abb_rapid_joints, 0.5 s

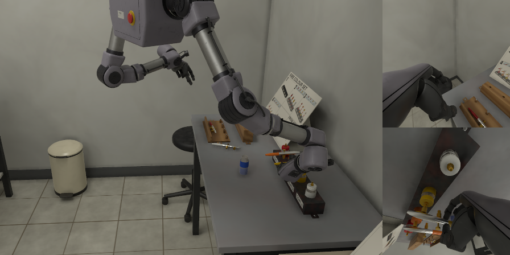R joints -2 38 63 93 -77 95, 363 -397 119, 50 86 -9, -31 8 -95, 1, tips 15 33 107, 21 53 110, 5 45 62, -12 43 56, -28 40 50. L joints -23 1 124 -14 -58 63, 388 300 253, 36 -30 -88, -64 -77 0, 28, tips 15 -17 125, 23 -76 126, 5 -43 74, -11 -40 66, -27 -38 59. Torso joints 718. Base. Camera -632 -1209 826, 51 75 -42, 83 -56 1
T_ROB_R: MoveAbsJ [-2.2,37.7,63.4,93.4,-76.6,94.9], vmax, fine, tool0;
T_ROB_R: g_MoveTo 0.8;
T_ROB_R: Set_thumb [14.9,33.2,107.4];
T_ROB_R: Set_index [21.4,53.2,109.9];
T_ROB_R: Set_middle [5.0,44.9,62.1];
T_ROB_R: Set_ring [-11.8,42.8,55.9];
T_ROB_R: Set_little [-27.7,39.9,50.5];
T_ROB_L: MoveAbsJ [-22.9,1.3,124.0,-14.3,-58.4,63.2], vmax, fine, tool0;
T_ROB_L: g_MoveTo 28.0;
T_ROB_L: Set_thumb [15.3,-16.7,124.6];
T_ROB_L: Set_index [23.1,-75.9,126.0];
T_ROB_L: Set_middle [5.0,-43.4,74.0];
T_ROB_L: Set_ring [-11.3,-40.2,65.9];
T_ROB_L: Set_little [-27.1,-37.8,59.1];
Set_torso [717.8];
Set_base [0.0,0.0,0.0];

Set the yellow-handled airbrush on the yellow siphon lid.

T_ROB_R: MoveAbsJ [-0.3,36.3,59.4,92.1,-77.1,92.6], vmax, fine, tool0;
T_ROB_R: g_MoveTo 0.5;
T_ROB_R: Set_thumb [17.2,41.3,103.6];
T_ROB_R: Set_index [20.4,45.2,104.9];
T_ROB_R: Set_middle [5.0,44.9,62.0];
T_ROB_R: Set_ring [-11.6,42.1,55.6];
T_ROB_R: Set_little [-27.5,40.0,50.4];
T_ROB_L: g_MoveTo 27.8;
T_ROB_L: Set_thumb [15.2,-16.8,124.6];
T_ROB_L: Set_index [23.3,-76.3,126.0];
T_ROB_L: Set_middle [5.0,-43.2,73.4];
T_ROB_L: Set_ring [-11.4,-40.6,65.8];
T_ROB_L: Set_little [-27.1,-37.8,59.2];
Set_base [0.1,0.2,0.0];
